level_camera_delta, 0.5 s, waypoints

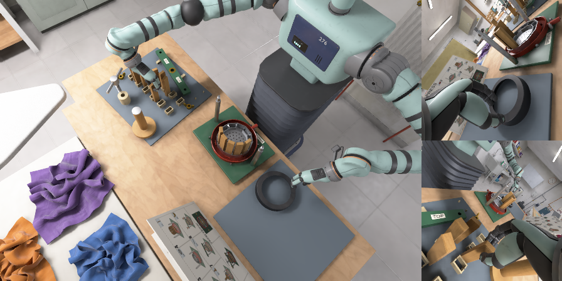R -201 834 592, 0 100 0, 80 0 -60, 20, tips 13 23 104, 20 55 105, 6 57 105. L 344 861 210, -10 98 -15, 98 12 13, 26, tips 12 -20 105, 20 -59 105, 5 -58 105. Base. Camera 952, 3 92 40, 100 -4 0

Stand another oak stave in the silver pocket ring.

R500510500500500500485t500507500i500491500m500491500 L500500500500500500501t500500500i500500500m500500500 B500500500
